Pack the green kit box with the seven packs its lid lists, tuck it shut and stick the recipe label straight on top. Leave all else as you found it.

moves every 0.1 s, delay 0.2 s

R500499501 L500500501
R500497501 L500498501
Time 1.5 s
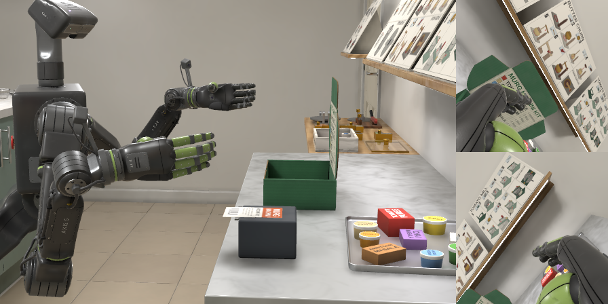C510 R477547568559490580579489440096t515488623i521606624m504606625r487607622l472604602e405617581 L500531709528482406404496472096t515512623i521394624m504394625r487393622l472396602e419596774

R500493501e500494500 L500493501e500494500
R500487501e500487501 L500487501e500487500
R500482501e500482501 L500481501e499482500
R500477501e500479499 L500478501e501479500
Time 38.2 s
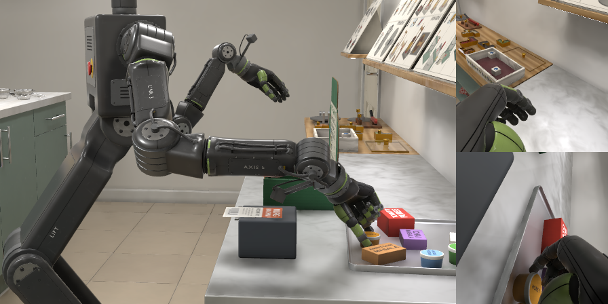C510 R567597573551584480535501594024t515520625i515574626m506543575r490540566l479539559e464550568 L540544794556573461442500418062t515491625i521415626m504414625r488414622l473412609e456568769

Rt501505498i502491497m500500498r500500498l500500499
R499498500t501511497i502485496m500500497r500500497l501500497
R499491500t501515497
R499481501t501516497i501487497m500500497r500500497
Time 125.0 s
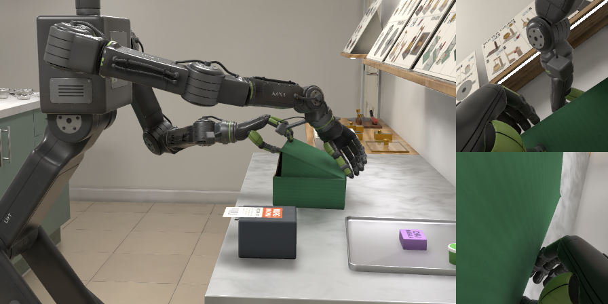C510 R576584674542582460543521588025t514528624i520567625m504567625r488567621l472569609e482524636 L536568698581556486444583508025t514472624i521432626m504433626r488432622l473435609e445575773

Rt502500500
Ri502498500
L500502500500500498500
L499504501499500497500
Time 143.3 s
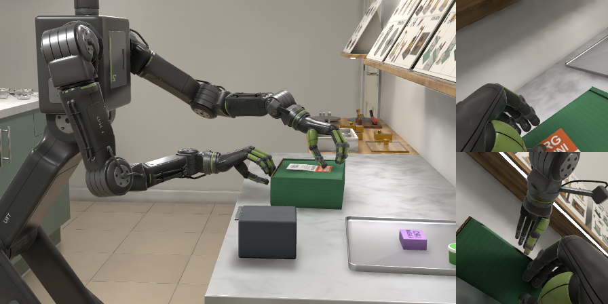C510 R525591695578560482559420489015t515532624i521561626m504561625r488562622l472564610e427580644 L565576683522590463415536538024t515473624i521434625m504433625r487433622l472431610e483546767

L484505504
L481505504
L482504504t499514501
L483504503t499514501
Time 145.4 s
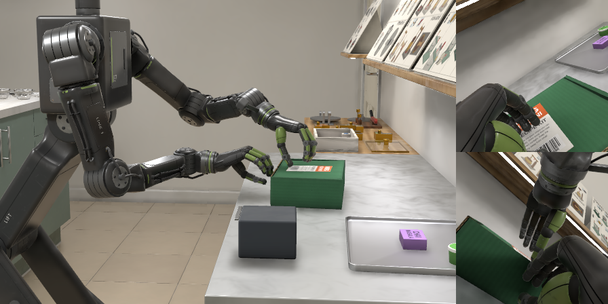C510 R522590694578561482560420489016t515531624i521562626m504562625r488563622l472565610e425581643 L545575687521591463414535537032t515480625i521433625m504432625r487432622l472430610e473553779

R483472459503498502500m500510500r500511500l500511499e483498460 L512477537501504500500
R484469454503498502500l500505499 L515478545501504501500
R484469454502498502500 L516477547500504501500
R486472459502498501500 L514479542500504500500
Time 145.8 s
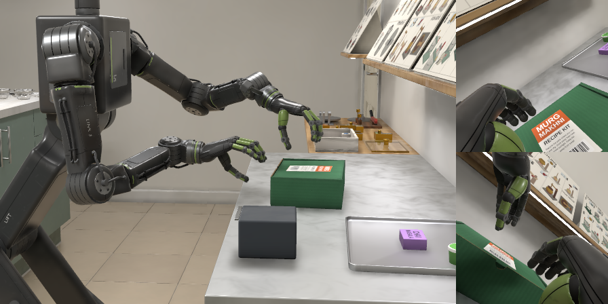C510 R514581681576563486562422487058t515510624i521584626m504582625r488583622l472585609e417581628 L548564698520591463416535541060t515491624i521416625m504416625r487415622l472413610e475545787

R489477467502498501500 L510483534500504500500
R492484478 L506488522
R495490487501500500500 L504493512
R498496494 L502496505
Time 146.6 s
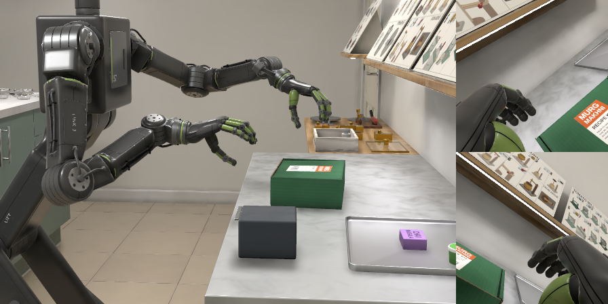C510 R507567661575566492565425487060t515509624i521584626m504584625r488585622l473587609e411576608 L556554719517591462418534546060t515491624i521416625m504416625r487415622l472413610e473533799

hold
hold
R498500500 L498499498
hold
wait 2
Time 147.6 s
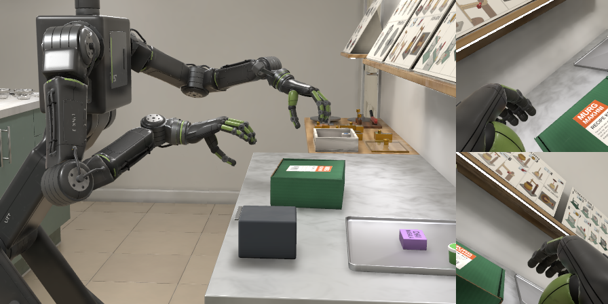C510 R506567661575566492565425487060t515509624i521584626m504584625r488585622l473587609e410576608 L556554719517591462418534546060t515491624i521416625m504416625r487415622l472413610e472533799

hold
hold
hold
hold
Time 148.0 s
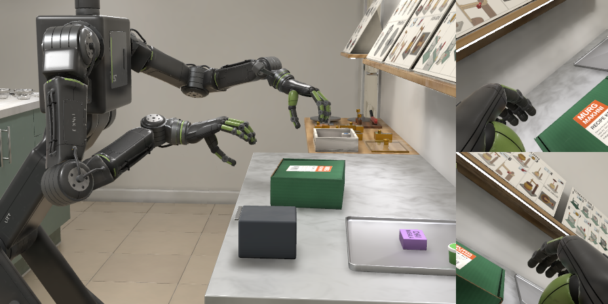C510 R506567661575566492565425487060t515509624i521584626m504584625r488585622l473587609e410576608 L556554719517591462418534546060t515491624i521416625m504416625r487415622l472413610e472534799

done
